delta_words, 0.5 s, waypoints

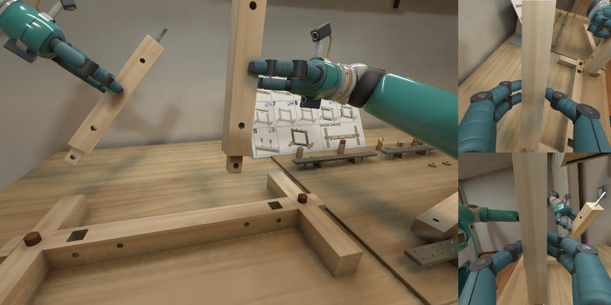R 31 0 311, -93 -13 -33, -34 10 93, 29, tips 0 -23 144, 12 24 146, -12 24 146. L -214 28 389, 64 67 37, 55 -6 -83, 29, tips 0 22 144, 12 -24 145, -12 -24 145. Base. Head -13 22. Camera 259, 0 38 92, 100 0 0

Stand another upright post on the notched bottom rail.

R right 60 down 50 cw 2 close 15t500540478i500463482m500461479 L left 22 down 17 near 103 tipaway 11 cw 5 tipright 29 close 15t500459474i500537482m500537482
